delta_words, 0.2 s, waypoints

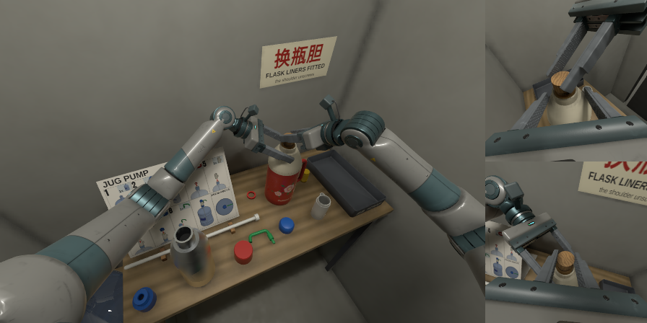R 157 433 552, -44 59 68, 84 1 54, 40. L 161 492 549, 87 49 -1, -2 0 -100, 92. Base. Camera 765, 0 71 70, 100 0 0

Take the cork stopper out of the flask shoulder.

R left 2 up 29 near 19 tipaway 0 close 10 L left 2 down 12 near 1 tipleft 2 close 9 B500500500
